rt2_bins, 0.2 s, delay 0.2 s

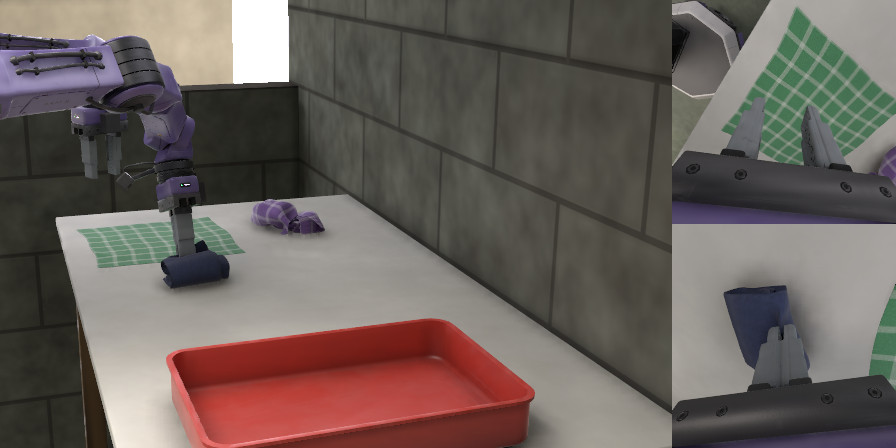R 449 95 47, 4 -34 -94, -13 93 -34, 4. L 343 359 141, 0 0 -100, 89 46 0, 40. Base. Camera 155 -1511 550, 32 91 -27, 94 -33 1

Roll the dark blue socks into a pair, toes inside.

0 128 128 127 128 128 128 252 128 128 128 128 128 128 146 128 128 128
